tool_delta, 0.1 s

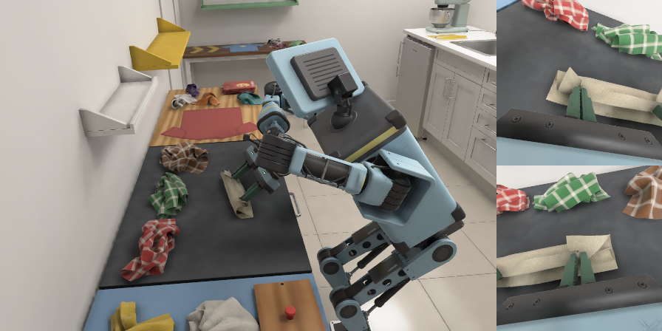R -79 757 1365, -76 62 -19, -25 -1 97, 7. L -37 755 1201, -75 63 -20, -25 0 97, 2. Base. Camera 1600, -2 46 89, 100 4 0

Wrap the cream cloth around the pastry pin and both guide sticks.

R498500502501502500499 L498500502500501500499 B500500500
